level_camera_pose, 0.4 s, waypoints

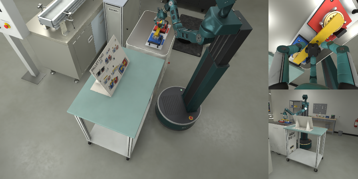R 314 1143 1535, -1 100 0, 99 1 -16, 53, tips 0 -34 153, 30 17 152, -30 17 152. Base. Camera 2128, 4 83 55, 100 -5 0
R579786634499600500599501484053t500500500i500500500m500500500 B500500500

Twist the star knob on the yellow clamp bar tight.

R578786634500600500596500472022t500512499i489493498m511493498
